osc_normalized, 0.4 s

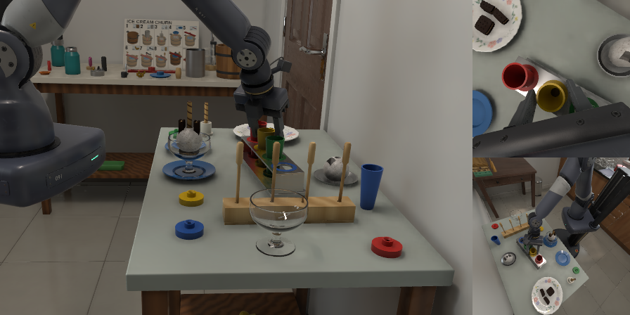R 496 306 88, 11 42 -90, 96 -26 0, 52. Camera 702 -731 395, -25 91 -33, 96 27 4

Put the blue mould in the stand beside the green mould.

[0.029, -0.069, 0.221, -0.002, 0.003, -0.070, -0.02]
